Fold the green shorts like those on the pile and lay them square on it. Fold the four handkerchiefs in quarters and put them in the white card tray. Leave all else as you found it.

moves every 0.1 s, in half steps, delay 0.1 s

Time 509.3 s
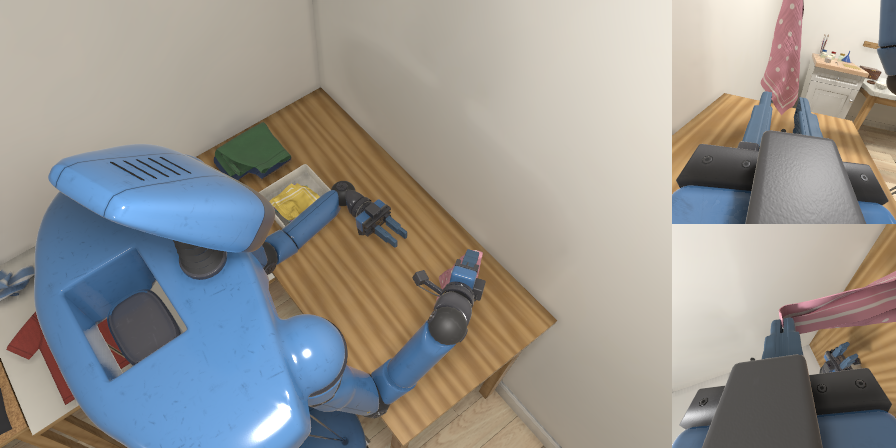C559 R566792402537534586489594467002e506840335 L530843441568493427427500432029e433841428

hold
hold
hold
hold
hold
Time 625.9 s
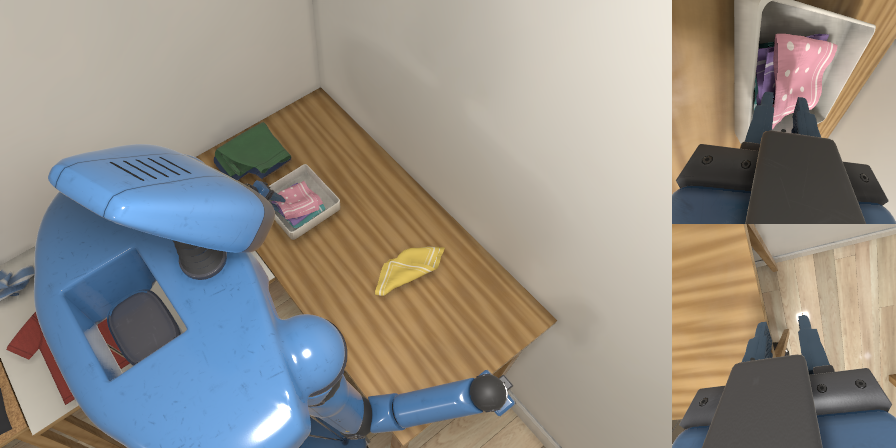C559 R584861341529592524557503418034e496843324 L438879499549582530563443552025e414845402

L499460498490502521500
L517458501491502520500
L534458502496502519500
L540464500496500517500
L538474500496500512500
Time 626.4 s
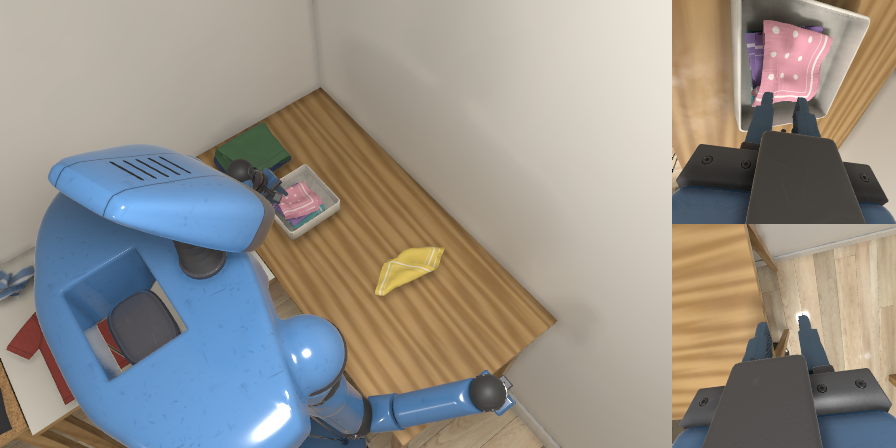C559 R584861341529592524557503418034e496843324 L442869499534591525572458555025e414845409

L523486499497500507500
hold
hold
hold
hold
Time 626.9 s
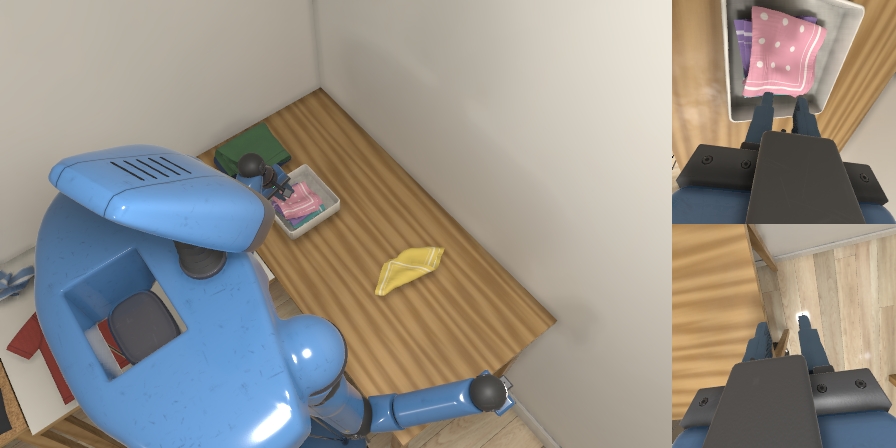C559 R584861341529592524557503418034e496843324 L446866499530593523574462556025e415845414

R490502518499500503503 L504500502503508501503
R481504541498500504500 L508498505505516504500
R470506564496500505500 L512494504509524506500
R462508581497500507500 L515494505511530507500
R458508586497500507500 L516492506511534507500
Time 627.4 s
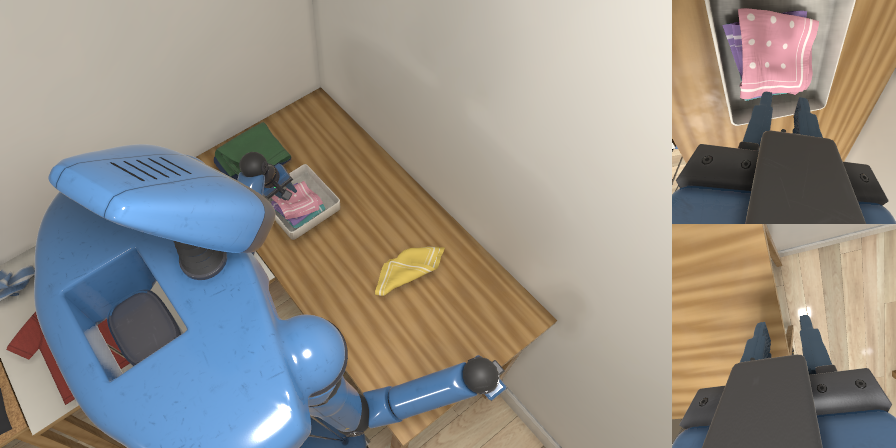C559 R579862352526594522557503418037e494843326 L448866499530592524582462542028e415845414

R458508586497498507500 L517492508511534507500
R458510586497498507500 L516492506511534507500
R459510588497500507500 L517494504511534507500
R458508586497500507500 L518492505511532507500
R458508586498500508500 L516492506513532506500
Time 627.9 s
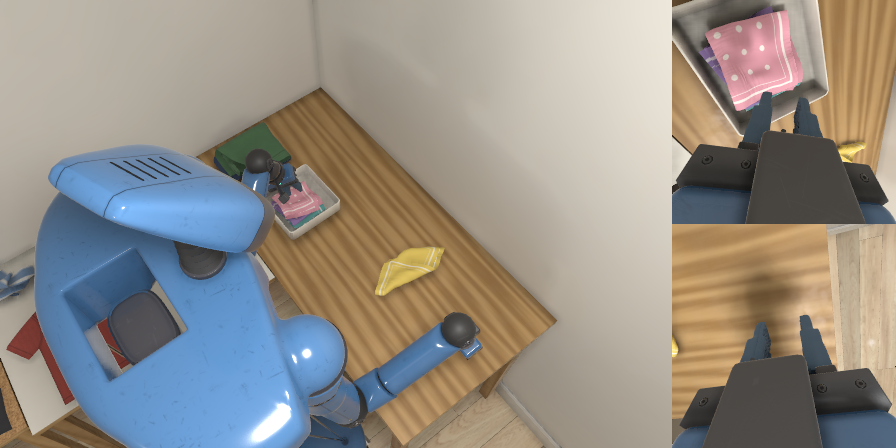C559 R567865376520596519557504418037e492844330 L453864501532592524593466509028e416845417

R460508587500500507500 L516492506512534504500
R459508585499498506500 L516492506510534505500
R457512584497498507500 L518494505511532507500
R457514582497500507500 L518496505512532507500
R458516579497500507500 L518494505511532507500
